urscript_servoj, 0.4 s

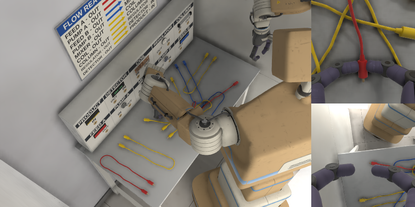R joints 109 0 -124 72 -72 36 43, 405 -148 231, -19 -9 -98, -42 91 0, 22, tips 0 -20 130, 0 19 130. L joints 75 21 -128 47 -52 30 70, 399 313 1, -22 -15 -97, -57 82 0, 7, tips 0 11 130, 0 -12 130. Torso joints 660. Base. Camera -323 472 1390, 50 -8 -86, -31 -95 -9
servoj([1.9010, 0.0005, -2.1678, 1.2650, -1.2577, 0.6354, 0.7556]) # right
rq_move(210) # right
set_thumb([0.000, -0.020, 0.130]) # right
set_index([0.000, 0.019, 0.130]) # right
servoj([1.3006, 0.3696, -2.2282, 0.8255, -0.9088, 0.5160, 1.2181]) # left
rq_move(241) # left
set_thumb([0.000, 0.011, 0.130]) # left
set_index([0.000, -0.012, 0.130]) # left
set_torso([0.660])
set_base([0.000, 0.000, 0.0000])

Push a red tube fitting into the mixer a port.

servoj([1.9005, -0.0004, -2.1689, 1.2624, -1.2578, 0.6371, 0.7538]) # right
rq_move(209) # right
set_index([0.000, 0.020, 0.130]) # right
servoj([1.2931, 0.3556, -2.2386, 0.7935, -0.9035, 0.5297, 1.2124]) # left
rq_move(255) # left
set_thumb([0.000, 0.003, 0.125]) # left
set_index([0.000, 0.000, 0.123]) # left
set_base([0.000, 0.000, 0.0001])
